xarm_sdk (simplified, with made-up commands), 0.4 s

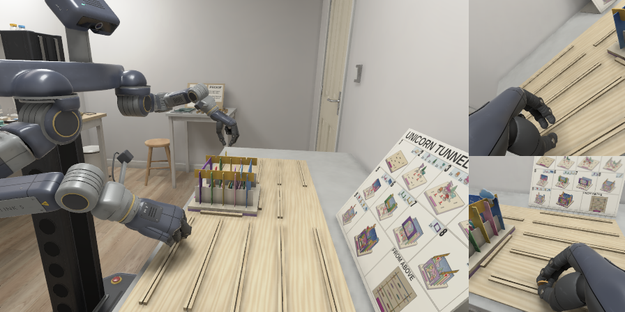R 401 -264 839, 7 57 -82, 100 -4 5, 0, tips 15 40 124, 23 52 125, 6 53 125, -10 43 56, -22 42 51. L 427 310 909, 7 0 -100, -100 3 -7, 12, tips 15 -33 124, 24 -60 125, 6 -61 125, -10 -40 66, -21 -39 60. Base. Camera 606 -808 1197, -13 95 -29, 99 14 1
right.set_servo_cartesian([401.2, -264.1, 839.0, 176.5, -35.0, 89.6])
right.set_gripper_position(0)
right.move_thumb(14.7, 39.7, 123.5)
right.move_index(23.5, 51.9, 125.3)
right.move_middle(6.3, 52.7, 125.0)
right.move_ring(-10.1, 42.6, 56.0)
right.move_little(-22.0, 41.6, 50.7)
left.set_servo_cartesian([427.3, 310.1, 909.3, -176.3, 0.2, -91.5])
left.set_gripper_position(109)
left.move_thumb(14.6, -33.2, 123.9)
left.move_index(23.7, -60.4, 124.9)
left.move_middle(6.4, -60.7, 125.1)
left.move_ring(-9.8, -39.9, 65.7)
left.move_little(-21.4, -39.0, 59.7)
base.move(0.0, 0.0, 0.0)

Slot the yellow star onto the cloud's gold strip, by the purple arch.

right.set_servo_cartesian([401.3, -264.1, 838.6, 176.5, -35.0, 89.5])
right.move_thumb(15.4, 49.8, 120.5)
right.move_index(22.6, 47.1, 123.4)
right.move_middle(5.8, 47.3, 122.0)
right.move_ring(-10.5, 42.1, 56.6)
right.move_little(-21.7, 41.5, 50.6)
left.set_servo_cartesian([407.5, 386.6, 882.4, -176.4, 0.2, -90.8])
left.set_gripper_position(111)
left.move_thumb(14.6, -33.3, 123.9)
left.move_index(23.7, -59.8, 124.9)
left.move_middle(6.4, -60.4, 125.1)
left.move_ring(-9.9, -39.9, 65.7)
left.move_little(-21.2, -39.1, 59.8)
